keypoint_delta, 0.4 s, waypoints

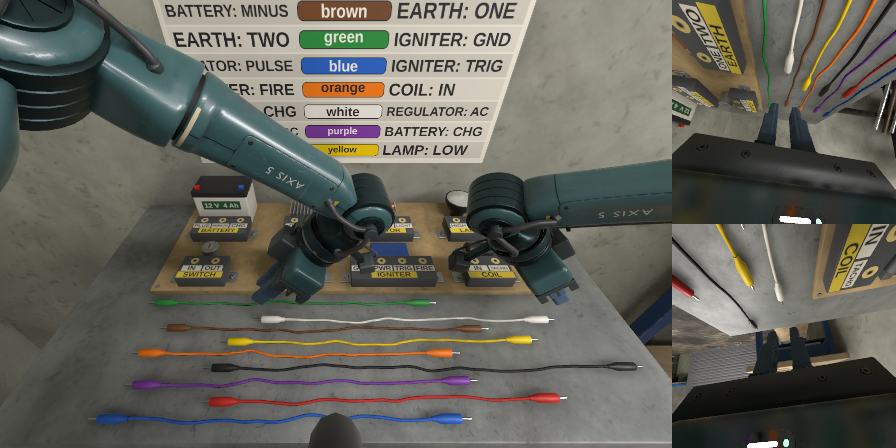R 324 380 300, 66 75 1, -4 3 100, 17. L -107 379 300, -67 75 2, -7 -3 -100, 17. Base. Head 0 40. Camera 467, 0 64 76, 100 0 0

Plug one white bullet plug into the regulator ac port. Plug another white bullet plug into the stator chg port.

R504571504502496496507494496 L504572507500499497496496497 B500500500
